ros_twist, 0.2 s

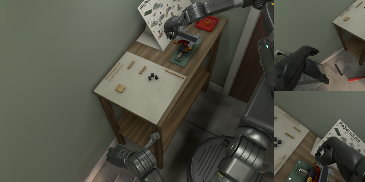R 584 -227 984, 6 0 -100, 100 3 6, 1, tips 15 35 124, 17 57 125, 6 44 64, -10 41 57, -22 41 52. L 396 429 988, 0 0 -100, -100 0 0, 96, tips 15 12 123, 21 -106 124, 4 -106 125, -13 -107 122, -28 -104 102. Base. Camera 114 592 1926, 38 -40 -84, -82 -57 -10

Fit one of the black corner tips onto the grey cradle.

right_twist: {linear: {x: -0.020, y: -0.235, z: -0.002}, angular: {x: 0.00, y: 0.00, z: 0.00}}
right_gripper: {position: 0.000}
right_thumb: {thumb_x: 0.000, thumb_y: 0.000, thumb_z: 0.000}
right_index: {index_x: 0.000, index_y: 0.000, index_z: 0.000}
right_middle: {middle_x: 0.000, middle_y: 0.005, middle_z: -0.004}
right_ring: {ring_x: 0.000, ring_y: 0.004, ring_z: -0.006}
right_little: {little_x: 0.000, little_y: 0.000, little_z: 0.000}
left_twist: {linear: {x: 0.000, y: 0.000, z: 0.000}, angular: {x: 0.00, y: 0.00, z: 0.00}}
left_gripper: {position: 0.096}
left_thumb: {thumb_x: 0.000, thumb_y: 0.000, thumb_z: 0.000}
left_index: {index_x: 0.000, index_y: 0.000, index_z: 0.000}
left_middle: {middle_x: 0.000, middle_y: 0.000, middle_z: 0.000}
left_ring: {ring_x: 0.000, ring_y: 0.000, ring_z: 0.000}
left_little: {little_x: 0.000, little_y: 0.000, little_z: 0.000}
cmd_vel: {linear: {x: 0.000, y: 0.000}, angular: {z: 0.00}}
